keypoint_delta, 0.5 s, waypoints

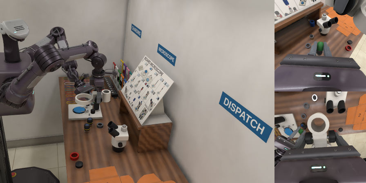R -151 633 1149, -1 100 0, 27 1 -96, 92. L -185 730 1245, 69 57 -43, -53 1 -85, 20. Base. Camera 942, 5 45 89, 99 -11 0

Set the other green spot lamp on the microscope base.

R499498501505500484496499516 L499500501507499510494499490 B500618498
